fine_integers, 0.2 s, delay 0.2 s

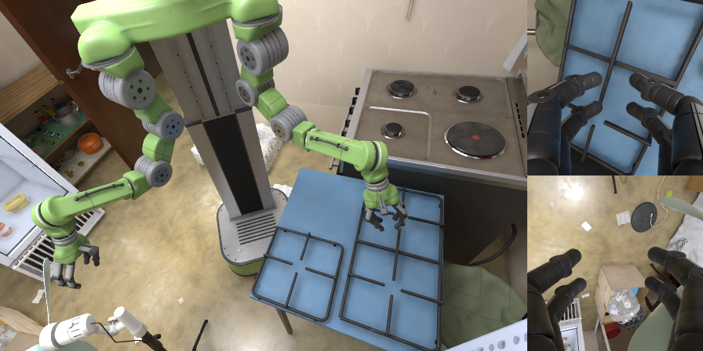R 387 -536 888, 25 -27 -93, 89 -32 33, 69, tips 18 -43 147, 18 42 147, -18 42 147, -18 -42 147. L 498 432 867, 34 20 -92, -29 -91 -31, 28, tips 18 22 146, 18 -22 147, -18 -22 147, -18 21 146. Base. Camera 851 86 1659, -64 2 -76, 22 96 -16
38680,-53628,88794,22841,15571,733,6905,1842,-4275,14650,1842,4229,14682,-1842,4229,14682,-1842,-4235,14680,49810,43222,86651,-27980,5027,-4481,2767,1844,2197,14648,1842,-2171,14670,-1842,-2203,14710,-1842,2134,14648,0,0,0

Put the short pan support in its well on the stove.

38680,-53612,88808,22837,15574,726,6967,1842,-4344,14578,1842,4263,14683,-1842,4263,14683,-1842,-4268,14681,53674,33550,85121,-28547,6352,-4661,2825,1844,2220,14655,1842,-2204,14680,-1842,-2234,14674,-1842,2167,14657,14,-1,-2
